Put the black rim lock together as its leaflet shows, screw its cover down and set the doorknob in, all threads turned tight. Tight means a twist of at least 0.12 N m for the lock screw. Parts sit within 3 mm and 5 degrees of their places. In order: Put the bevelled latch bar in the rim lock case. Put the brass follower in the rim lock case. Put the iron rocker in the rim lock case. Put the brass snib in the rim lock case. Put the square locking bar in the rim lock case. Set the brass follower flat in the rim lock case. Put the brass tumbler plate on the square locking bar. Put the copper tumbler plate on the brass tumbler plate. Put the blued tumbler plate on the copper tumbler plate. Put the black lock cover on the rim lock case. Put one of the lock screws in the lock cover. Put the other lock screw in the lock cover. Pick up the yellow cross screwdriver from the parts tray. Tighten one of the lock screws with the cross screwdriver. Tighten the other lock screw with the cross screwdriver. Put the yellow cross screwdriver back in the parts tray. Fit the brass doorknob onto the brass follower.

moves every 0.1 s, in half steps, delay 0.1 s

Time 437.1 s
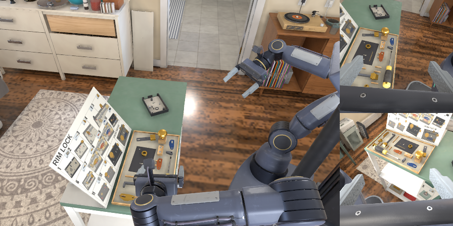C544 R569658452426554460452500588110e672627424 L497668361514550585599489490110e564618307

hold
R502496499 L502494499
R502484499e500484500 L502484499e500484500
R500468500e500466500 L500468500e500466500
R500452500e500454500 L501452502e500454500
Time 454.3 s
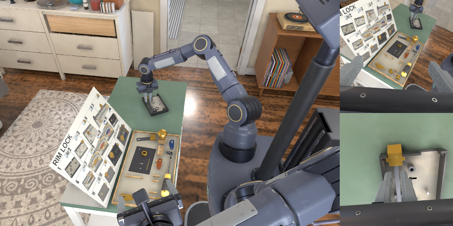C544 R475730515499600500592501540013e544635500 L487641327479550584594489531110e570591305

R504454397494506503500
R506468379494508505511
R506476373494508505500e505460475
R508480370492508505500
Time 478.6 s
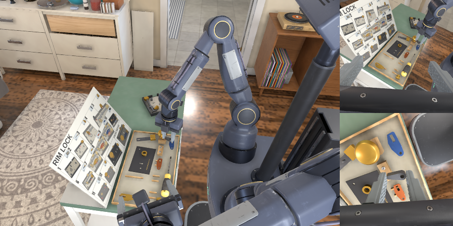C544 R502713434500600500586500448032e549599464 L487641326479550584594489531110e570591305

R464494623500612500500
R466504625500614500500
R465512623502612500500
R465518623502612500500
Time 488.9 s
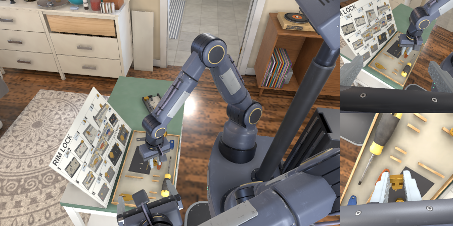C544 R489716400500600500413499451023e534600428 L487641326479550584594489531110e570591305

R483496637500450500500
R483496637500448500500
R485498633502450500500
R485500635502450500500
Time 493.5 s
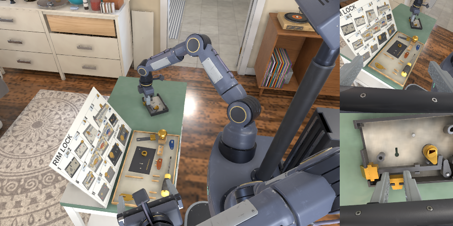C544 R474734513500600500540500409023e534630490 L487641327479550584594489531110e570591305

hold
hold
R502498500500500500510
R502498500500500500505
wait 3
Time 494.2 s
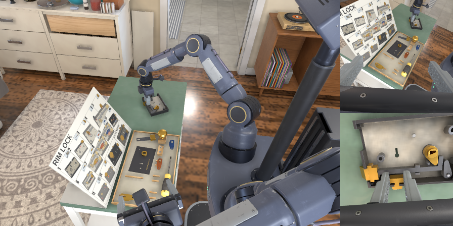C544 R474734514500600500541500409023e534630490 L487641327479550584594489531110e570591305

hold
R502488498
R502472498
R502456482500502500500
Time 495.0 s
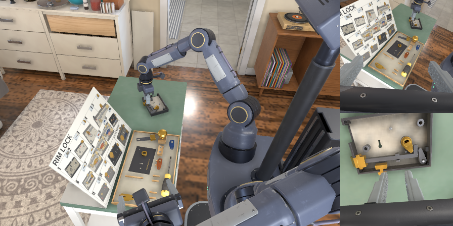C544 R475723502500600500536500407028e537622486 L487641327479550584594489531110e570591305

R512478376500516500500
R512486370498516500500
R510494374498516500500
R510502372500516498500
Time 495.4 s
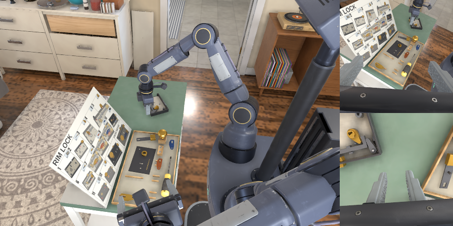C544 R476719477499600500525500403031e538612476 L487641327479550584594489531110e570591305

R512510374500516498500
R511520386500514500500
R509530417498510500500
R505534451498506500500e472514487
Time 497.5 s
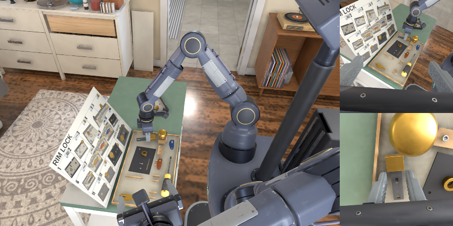C544 R478734448500600500512500401031e525614463 L487641326479550584594489531110e570591305

R502508500
R502504500
hold
hold
R502498502500500500469
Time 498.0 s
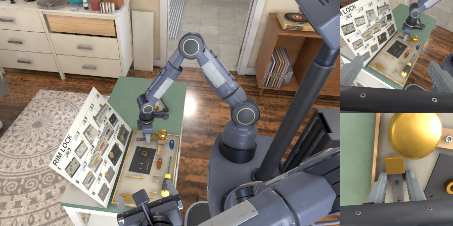C544 R478736448500600500512500401031e524615463 L487641326479550584594489531110e570591305

hold
hold
hold
hold
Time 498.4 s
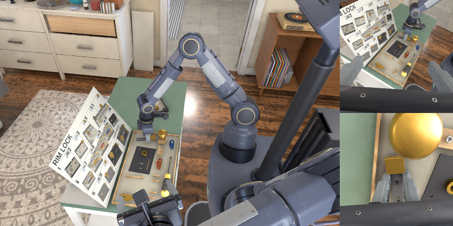C544 R478736449500600500512500401020e524615463 L487641326479550584594489531110e570591305

hold
R502498500
R502492500
R502486500
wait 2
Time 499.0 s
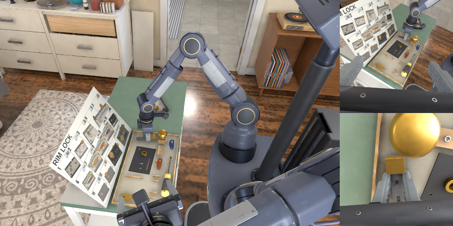C544 R478735449500600500512500401019e525615463 L487641326479550584594489531110e570591305

R502498500
hold
R502494500
R500484500
R501470506500496500500
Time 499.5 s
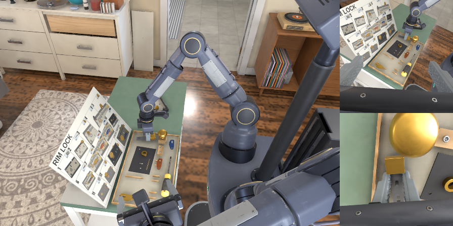C544 R478734448500600500512500401019e525614463 L487641326479550584594489531110e570591305

R505456530500478500500
R509452559500458500500
R513456597500434500500
R516466621500416500500
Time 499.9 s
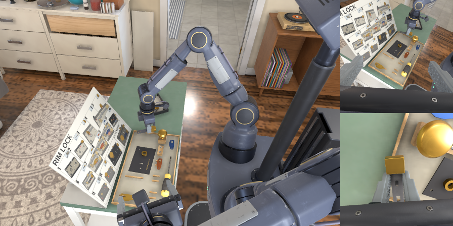C544 R479726456500600500532500405019e531611467 L487641326479550584594489531110e570591305

R519476635500404500500
R518484641500400500500
R517492637500400500500
R518498639500400500500
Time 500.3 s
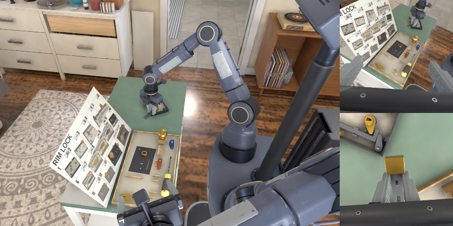C544 R482721484500600500584500446019e543613481 L487641327479550584594489531110e570591305

R519506635500400500500
R519512637500400502500
R515520615500414502500
R512524589502434502500
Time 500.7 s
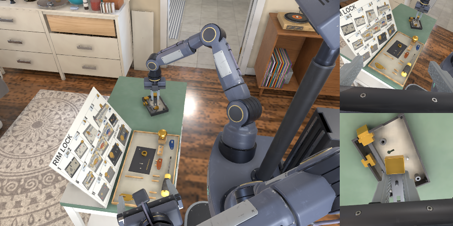C544 R486723512500600499599500512019e549621493 L487641327479550584594489531110e570591305

R507530560502454500500
R506530532502474500500
R503524512
R502514502
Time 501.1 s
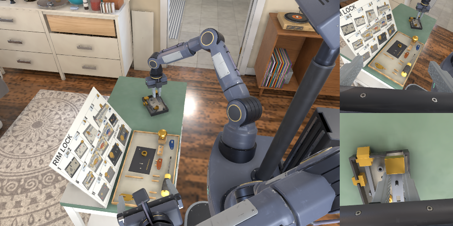C544 R487729523501600500592500540019e550630499 L487641327479550584594489531110e570591305

hold
R500500498
hold
hold
R502498498
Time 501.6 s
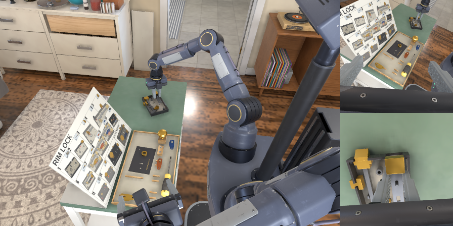C544 R487731523500600500592500540019e549631500 L487641327479550584594489531110e570591305

hold
hold
R502498496
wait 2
R502496500
hold
R502498500
R502500500
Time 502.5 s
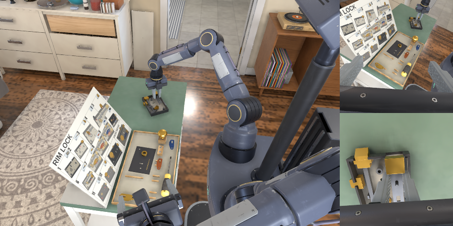C544 R487731523500600500592500540019e549631500 L487641327479550584594489531110e570591305

R502502500
R502502500500498502500
R502504498
R502506498500500500500
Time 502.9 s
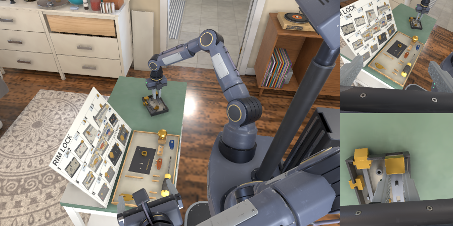C544 R487732523500600500592500540019e549631500 L487641327479550584594489531110e570591305

R502508498
R502508500
R502508500
R502506500
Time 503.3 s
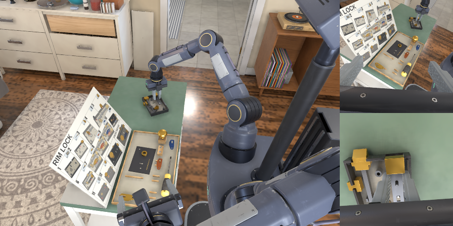C544 R487734523500600500592500540019e549632500 L487641327479550584594489531110e570591305

R502508498
R502508498
R502506498e503510506
R502504500
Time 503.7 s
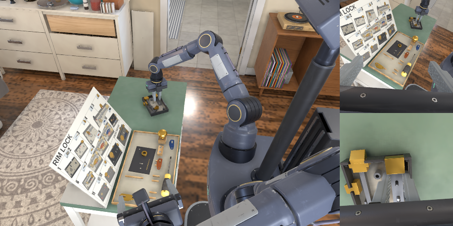C544 R487736523500600500592500540019e548633501 L487641327479550584594489531110e570591305

R502502500
hold
hold
R502500498500500500510
R502500500500500500506
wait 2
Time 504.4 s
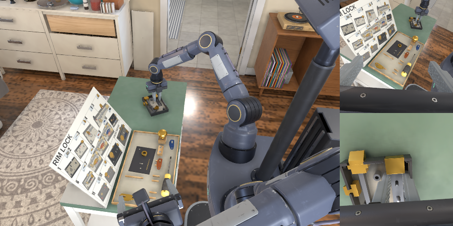C544 R487737523500600500592500540019e549634502 L487641327479550584594489531110e570591305

hold
R502500500
R502490500
R502472500
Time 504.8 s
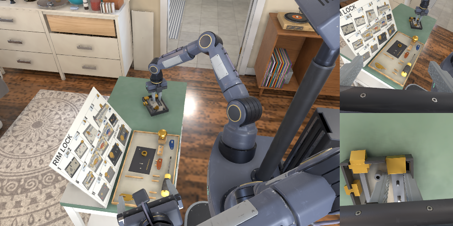C544 R487737523500600500592500540025e549634502 L487641327479550584594489531110e570591305

R498450484502502500500
R493432456504504502500
R487436421506508501500
R483450389508512499500
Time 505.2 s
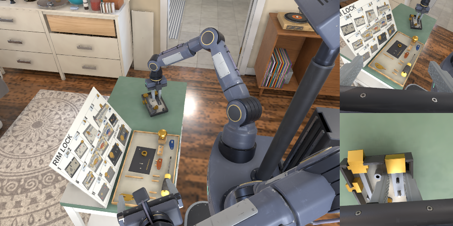C544 R486728518500600502592499538024e550629499 L487641327479550584594489531110e570591305

R479464370510514499540
R478470362510514501500
R479476364510514501500
R481480365510514501500
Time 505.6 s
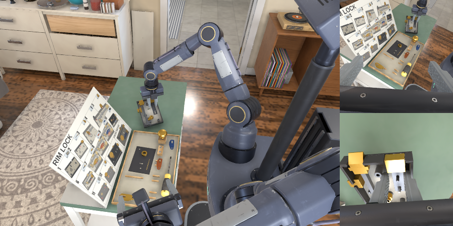C544 R482722492501600509596496529024e546618488 L487641327479550584594489531110e570591305

R481484365510514501500
R477488354508512501500e448494448
R477490352508512501500
R477492352506510501500
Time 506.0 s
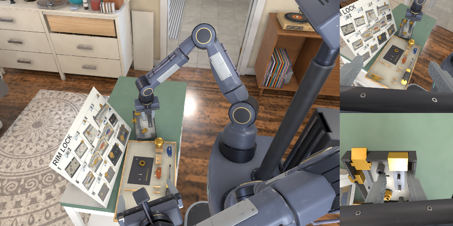C544 R477719464501598518598495518049e537613476 L487641327479550584594489531110e570591305

R481494363508512499500
R481498367510514501500
R481498363510514501500
R481500365510514503500
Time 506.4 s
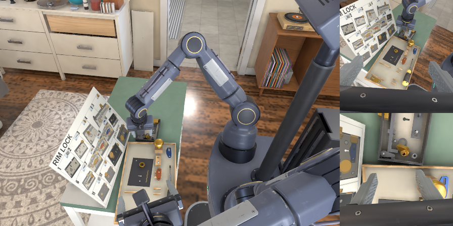C544 R473718436503597525600495508064e524615461 L487641326479550584594489531110e570591305

R479500368510514503500
R479502366510514503500
R479504364510512503500
R481508365511512505500e461554384
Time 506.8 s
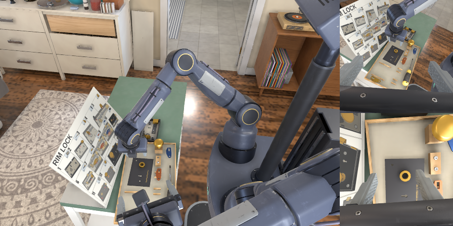C544 R468718408505595532600496498064e513620440 L487641326479550584594489531110e570591305

R481512363511512505500
R481516369511514505500
R483520381511512505500
R487526407508510503500
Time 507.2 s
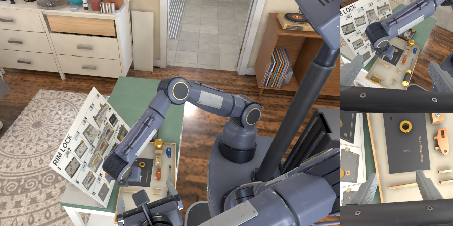C544 R464721380506592539599499488064e507632415 L487641326479550584594489531110e570591305

R492528443
R496526478500502502500
R500516498
R500506502
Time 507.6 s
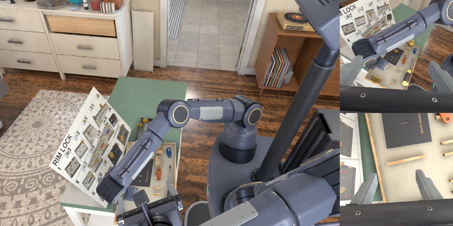C544 R462727370506591542599500485064e506644400 L487641326479550584594489531110e570591305

hold
hold
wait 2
R502498504
R503498506
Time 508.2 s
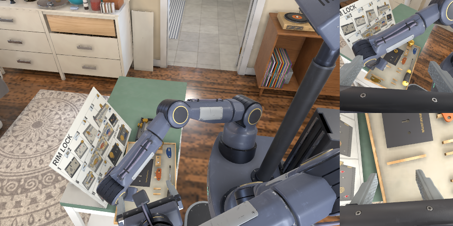C544 R462727369506591541599501485064e506645400 L487641326479550584594489531110e570591305

hold
hold
hold
R503482506
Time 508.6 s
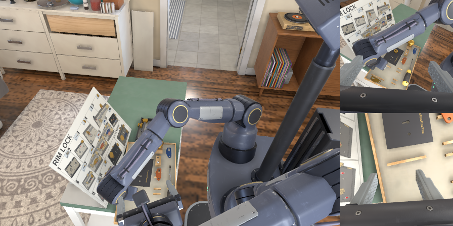C544 R462727370506591541599501485064e506644401 L487641326479550584594489531110e570591305

R504466516
R509456541494500501500
R516458573490498501500
R520462602486498502500e509422616
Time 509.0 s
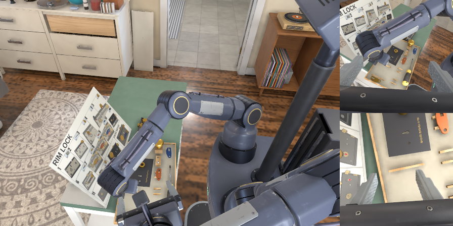C544 R462721375505592539599501485064e507638405 L487641326479550584594489531110e570591305

R524470622484500502500e517426631
R525478628482500502500e527436632
R526484626484498502540e536444623
R527488630484498500540
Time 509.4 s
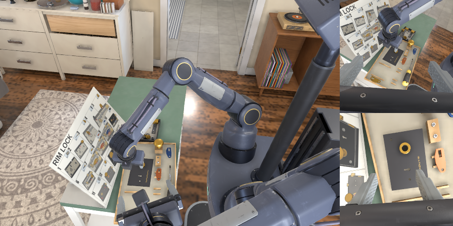C544 R467716399503596529599501486064e510623430 L487641326479550584594489531110e570591305

R525492632482500500540
R525496630482500502540
R525498630484500502540
R526504626484498502528
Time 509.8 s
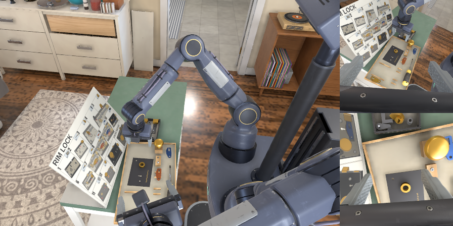C544 R472714426502599517599500487090e521614454 L487641326479550584594489531110e570591305

R524508628484498502500
R524516626484498502500
R522524620484500502500
R518536591488500501500
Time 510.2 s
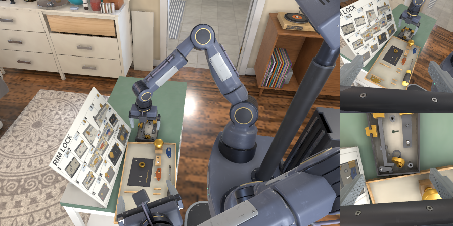C544 R477717453500600505599500488110e534612472 L487641326479550584594489531110e570591305

R512542557492500501500
R507540525
R503528508
R502512500
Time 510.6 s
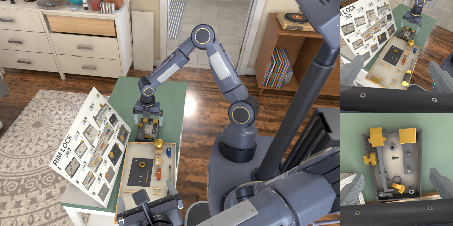C544 R479725463500600500599500488110e537616480 L487641327479550584594489531110e570591305

hold
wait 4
R500500498
hold
hold
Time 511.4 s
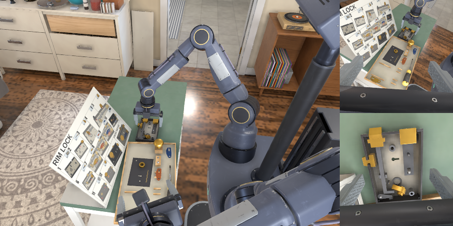C544 R479726463500600500599500488110e536617480 L487641327479550584594489531110e570591305

hold
R502500500
R502506498
R502510498
R502510498
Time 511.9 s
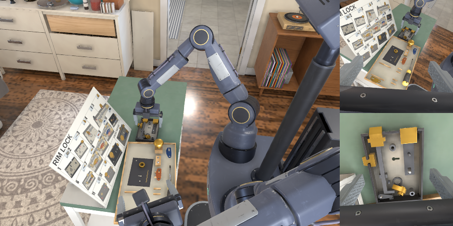C544 R478727463500600500599500488110e535617480 L487641327479550584594489531110e570591305

R502510498
R502510496
R500510496
R500510498
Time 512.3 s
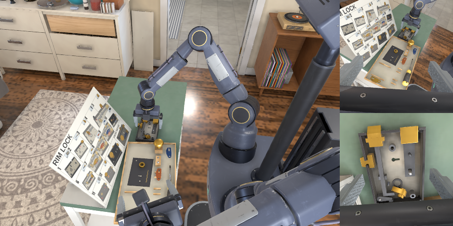C544 R478729462500600500599500488110e534618480 L487641327479550584594489531110e570591305

R500510498
R502510500
R502510500e497510506
R502510500
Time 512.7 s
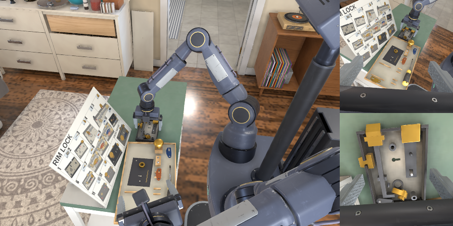C544 R478731462500600500599500488110e533619480 L487641327479550584594489531110e570591305

R502510500
R500508500
R502510500
R502510500
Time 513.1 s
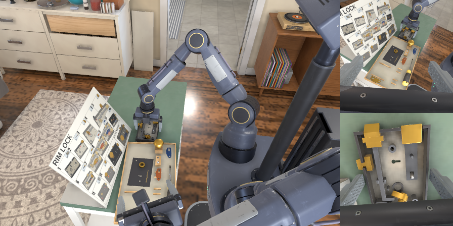C544 R478734462500600500599500488110e532621481 L487641327479550584594489531110e570591305

R502510500
R502506500
R502504500
hold
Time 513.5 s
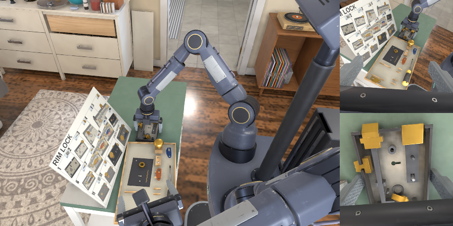C544 R478736462500600500599500488110e531622481 L487641327479550584594489531110e570591305

hold
hold
R502498502500500500460
R502498502500500500460
R502498500500500500460
